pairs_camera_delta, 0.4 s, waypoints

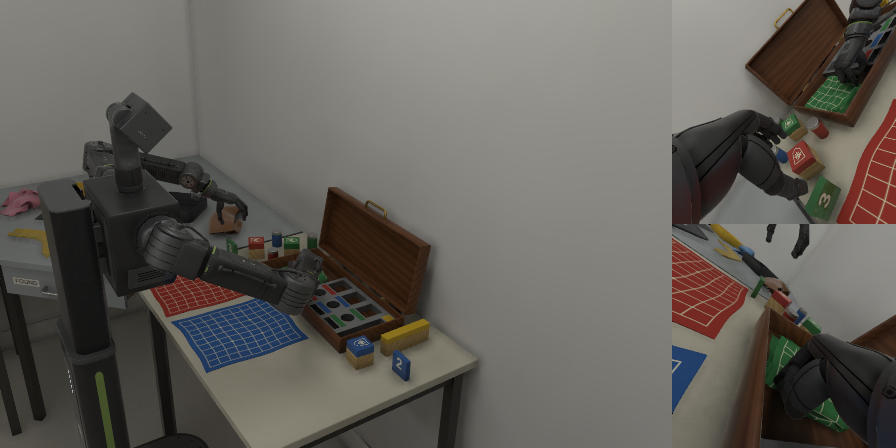R -141 191 2018, -16 78 60, -21 -62 75, 0, tips 17 37 68, 15 39 104, 5 37 63, -9 34 56, -19 33 51. L -344 -16 2127, 16 89 44, -98 20 -5, 60, tips 13 -3 104, 18 -76 105, 3 -76 105, -11 -76 102, -23 -77 91. Base. Camera 1048, 2 -91 -42

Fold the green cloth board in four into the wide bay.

R: position x=+19 y=+4 z=-6 rotation rx=-0.1 ry=+0.1 rz=+0.0 thumb thumb_x=+0 thumb_y=+0 thumb_z=+0 index index_x=-1 index_y=+4 index_z=+1 middle middle_x=+0 middle_y=+0 middle_z=+0 ring ring_x=+0 ring_y=+0 ring_z=+0 little little_x=+0 little_y=+0 little_z=+0 | L: position x=+0 y=+0 z=+0 grip=-1 thumb thumb_x=+0 thumb_y=+0 thumb_z=+0 index index_x=+0 index_y=+0 index_z=+0 middle middle_x=+0 middle_y=+0 middle_z=+0 ring ring_x=+0 ring_y=+0 ring_z=+0 little little_x=+0 little_y=-1 little_z=+0 | base forward=+0 left=+0 turn_left=+0.0
